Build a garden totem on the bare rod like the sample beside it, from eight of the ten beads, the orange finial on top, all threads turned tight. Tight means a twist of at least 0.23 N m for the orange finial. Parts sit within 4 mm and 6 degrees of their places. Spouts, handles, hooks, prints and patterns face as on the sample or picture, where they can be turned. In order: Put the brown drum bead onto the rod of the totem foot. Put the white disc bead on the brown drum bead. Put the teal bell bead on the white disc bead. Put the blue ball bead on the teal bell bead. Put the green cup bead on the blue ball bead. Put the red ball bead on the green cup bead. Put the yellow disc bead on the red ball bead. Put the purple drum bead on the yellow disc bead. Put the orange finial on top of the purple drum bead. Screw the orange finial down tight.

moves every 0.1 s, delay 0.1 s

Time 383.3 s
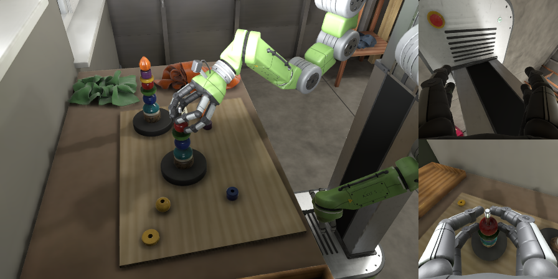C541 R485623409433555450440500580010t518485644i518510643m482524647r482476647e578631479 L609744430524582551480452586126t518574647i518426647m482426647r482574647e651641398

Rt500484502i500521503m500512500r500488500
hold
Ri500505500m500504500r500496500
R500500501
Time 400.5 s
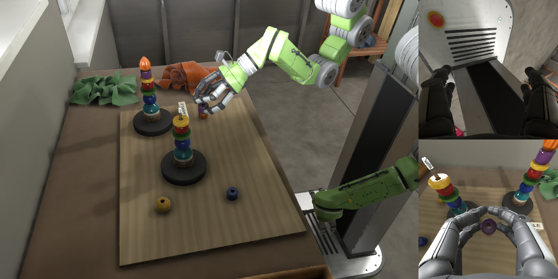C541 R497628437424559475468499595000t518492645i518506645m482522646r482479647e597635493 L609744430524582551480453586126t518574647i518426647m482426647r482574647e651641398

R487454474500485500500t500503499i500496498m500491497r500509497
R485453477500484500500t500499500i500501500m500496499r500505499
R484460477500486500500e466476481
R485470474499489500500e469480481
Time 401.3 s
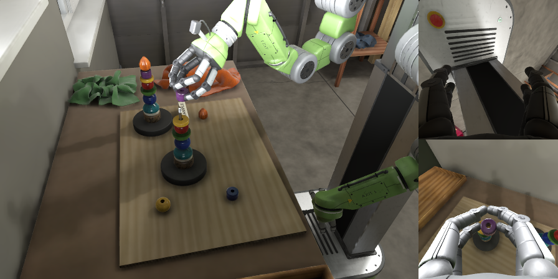C541 R486602413436560452440500580000t518493645i518505644m482522646r482479647e571619475 L609744430524582551480453586126t518574647i518426647m482426647r482574647e650641398

R498502490t500499500i500500501m500496499r500505498
R500501497
Rr500505499
Rt500502499i500497498m500493498r500507498
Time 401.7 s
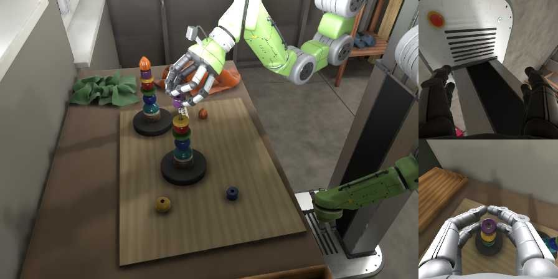C541 R484603409436560452440500580000t518492645i518506645m482522646r482479646e569618473 L609744430524582551480452586126t518574647i518426647m482426647r482574647e651641398

Rt500506498i500493496m500488497r500512496
Rt500507497i500491495m500487496r500514495
R501499501t500504499i500496498m500491498r500509497
Rt500500501i500501500m500496499r500505499
Rt500500501
R501499501t500500499
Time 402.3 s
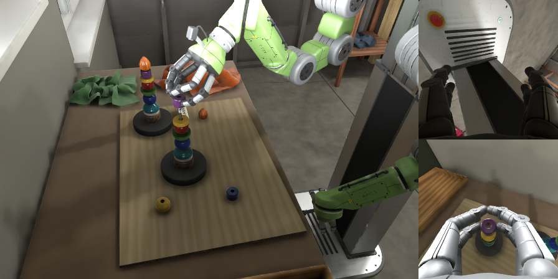C541 R485603409436560452440500580000t518492646i518506645m482522646r482479646e570618473 L609744430524582551480452586126t518574647i518426647m482426647r482574647e651641398

Rt500502499i500497499m500493498r500507498
Rt500505497i500492497m500488496r500512496
Rt500506497i500491496m500486496r500514495
R501500501t500503498i500495498m500491497r500509497
R501502500t500499500i500501500m500496499r500505499
R501504500
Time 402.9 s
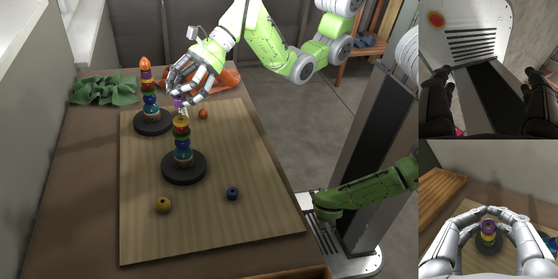C541 R485603409436560452440500580000t518493645i518505644m482521646r482479646e570618473 L609744430524582551480452586126t518574647i518426647m482426647r482574647e651641398

R501507500r500505499
R501511500t500502499i500497499m500493498r500507498
R501517501t500506498i500492497m500488497r500512496
R500520501i500491497m500487496r500514496
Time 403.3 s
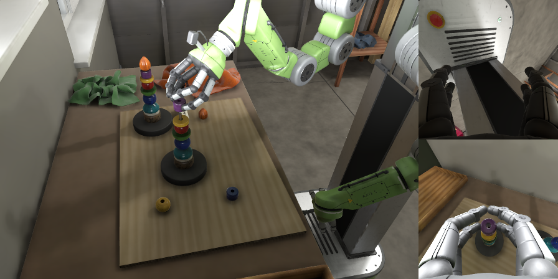C541 R485607409436560452440500580000t518492645i518506645m482522646r482478646e571620473 L609744430524582551480452586126t518574647i518426647m482426647r482574647e651641398

R500517501t500498500i500500499m500493498r500508497
R501510501t500484502i500516502m500504500r500497500
R501504501t500476501i500527502m500511500r500489500
Rt500479501i500525502m500511500r500488500
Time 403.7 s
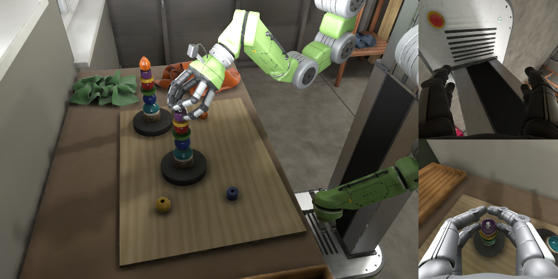C541 R485614409436560452440500580003t518488646i518508644m482522646r482478646e573624475 L609744430524582551480452586126t518574647i518426647m482426647r482574647e651641398

hold
R501500500r500496500
hold
hold
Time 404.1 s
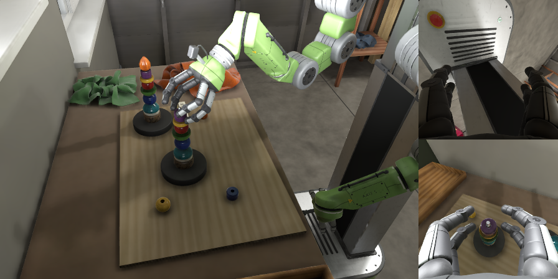C541 R485614409436560452440500580049t518468647i518532647m482533646r482467646e573624475 L609744430524582551480452586126t518574647i518426647m482426647r482574647e651641398

R507497506
R516496513
R524498523500502500500
R527501532500504500500t500503500i500497500m500498500r500502500
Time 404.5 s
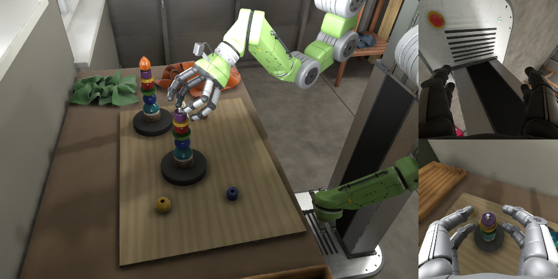C541 R489613412435560452441500580049t518468647i518533647m482533646r482467646e576625477 L609744430524582551480452586126t518574647i518426647m482426647r482574647e651641398

R522511539500508500500t500502500
R515521543500512500500t500505499i500492499m500492499r500508499
R509527545500515500500t500502500i500498500m500497500r500503500
R506530545500516500500t500504499i500495499m500496499r500504499
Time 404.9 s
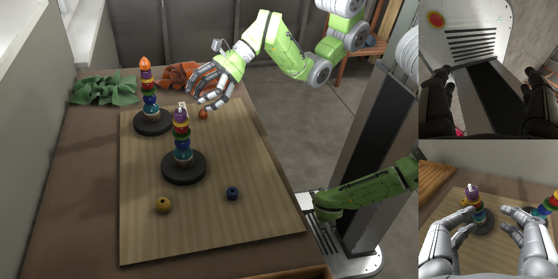C541 R497619430429559461452500588041t518471646i518528646m482529646r482471646e588630487 L609744430524582551480452586126t518574647i518426647m482426647r482574647e651641398

R505531544500517500500t500500501i500502501m500501501r500499501
R504531544500517500500
R503531544501516499500
R504531543501516499500t500499500i500501500
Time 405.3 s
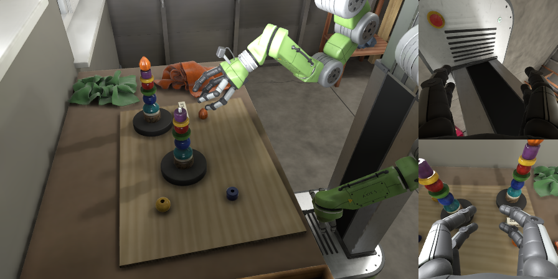C541 R499633449422559479474501597041t518472647i518528647m482529647r482471647e602635497 L609744430524582551480452586126t518574647i518426647m482426647r482574647e651641398

R504530541500516500500
R503527537500514500500
R502520528501510500500
R501513518501507500500
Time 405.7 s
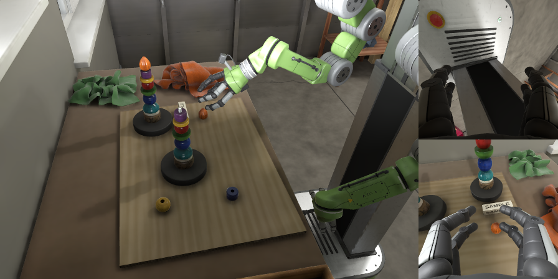C541 R500645467420560496495501600042t518471647i518529647m482529647r482471647e612637502 L609744430524582551480453586126t518574647i518426647m482426647r482574647e651641398

R501507509
R500502503
R500500500500501500500
hold
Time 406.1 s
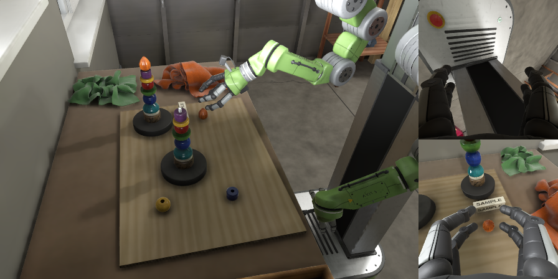C541 R501647470420560500500500600042t518471647i518529647m482529647r482471647e615638503 L609744430524582551480453586126t518574647i518426647m482426647r482574647e651641398

R500499500
hold
hold
R499500500
R499500499
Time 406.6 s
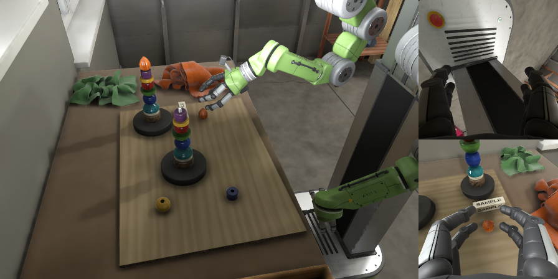C541 R501647470420560500501500600042t518471647i518529647m482529647r482471647e615638503 L609744430524582551480453586126t518574647i518426647m482426647r482574647e651641398

hold
R500500500
hold
hold
R495508500
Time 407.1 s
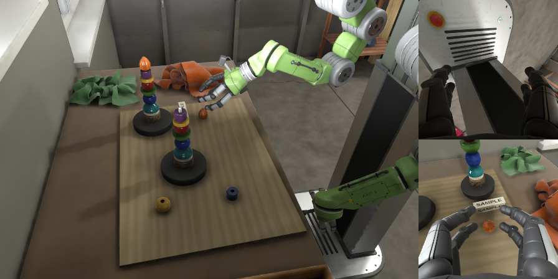C541 R500647470420560500501500600042t518471647i518529647m482529647r482471647e614638503 L609744430524582551480453586126t518574647i518426647m482426647r482574647e651641398

R490515500
R491520501
R494520500
R497518500
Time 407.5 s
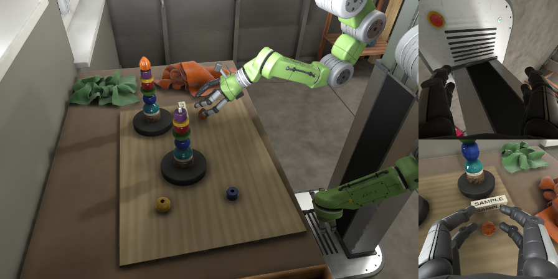C541 R497654470420560500501500600042t518471647i518529647m482529647r482471647e613639502 L609744430524582551480453586126t518574647i518426647m482426647r482574647e651641398

R499515500t500503500i500497500m500497500r500503500
R500509500t500505500i500495500m500495500r500506500
R500503500t500505500i500495500m500495500
Rt500505500i500495500m500495500r500506500
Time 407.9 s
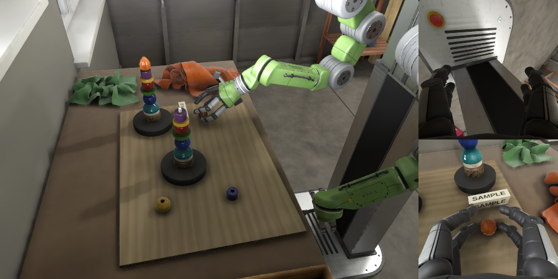C541 R496659470420560500501500600035t518474647i518526647m482526647r482475647e614640502 L609744430524582551480453586126t518574647i518426647m482426647r482574647e651641398

Rt500505500i500495500m500495500r500506500
Rt500505500i500495500m500495500r500506500
Rt500505500i500495500m500499500r500501500
Rt500505500i500495500r500500499
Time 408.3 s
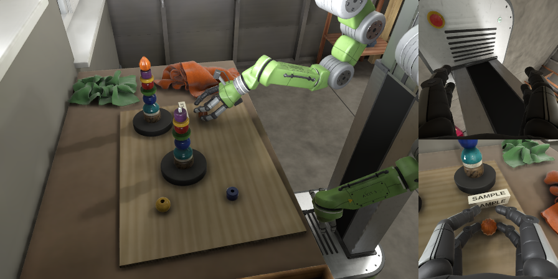C541 R496659470420560500501500600024t518481647i518520647m482523647r482479648e614640502 L609744430524582551480453586126t518574647i518426647m482426647r482574647e651641398

Rt500505500i500495500m500500499
Rt500505500i500495500
Rt500505500i500494500
Rt500501500i500499500m500498500r500502500
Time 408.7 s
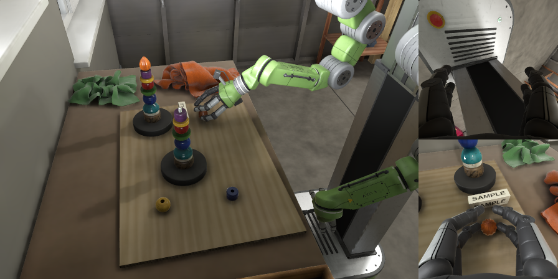C541 R496659470420560500501500600012t518487647i518514647m482524647r482478647e614640502 L609744430524582551480453586126t518574647i518426647m482426647r482574647e651641398

Rt500503498i500495497m500493498r500507498
Rt500505497i500491496m500488497r500512497
Rt500507496i500489495m500486495r500514495
Rt500505498
